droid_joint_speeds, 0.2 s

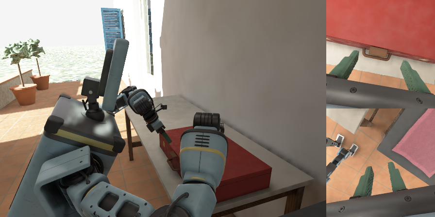R joints 133 64 -77 116 106 -109 8, 428 -320 1040, 1 0 -100, 73 -68 1, 30. L joints 135 36 -86 131 76 -93 94, 454 112 1011, 52 -2 -85, -1 -100 1, 85. Torso joints 363. Base. Camera 137 -797 1480, 30 90 -31, 94 -33 -3

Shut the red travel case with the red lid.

[0.00, 0.00, 0.00, 0.00, 0.00, 0.00, 0.00, 0.72, 0.01, -0.01, 0.02, -0.04, 0.06, -0.02, -0.03, 0.23, 0.000, 0.000, 0.000, 0.00]
